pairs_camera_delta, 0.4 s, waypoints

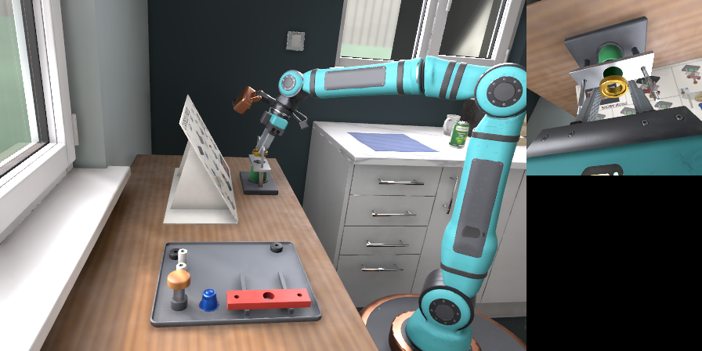R -7 -86 1224, -47 85 25, 14 35 -93, 49. Camera 473, 8 -93 -35

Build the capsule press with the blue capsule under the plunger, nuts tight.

position x=+0 y=+12 z=+4 rotation rx=-0.1 ry=+0.1 rz=+0.0 grip=-10
